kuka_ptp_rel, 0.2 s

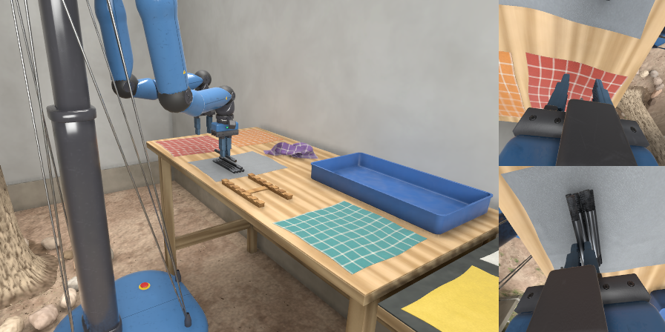R joints -34 6 84 0 -90 -55, 404 0 61, 0 0 -100, 100 -2 0, 11. L joints 1 -3 101 0 -99 -91, 420 221 101, -1 0 -100, -100 0 1, 45. Torso joints 815. Base. Camera -265 -1200 478, 52 79 -32, 84 -54 1

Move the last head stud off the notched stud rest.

R: PTP_REL {A1 -0.11, A2 0.38, A3 -1.88, A4 0.03, A5 1.60, A6 -0.60}
R: GRIP(0.3)
L: PTP_REL {A1 -0.01, A2 -0.03, A3 0.06, A4 0.00, A5 -0.01, A6 0.01}
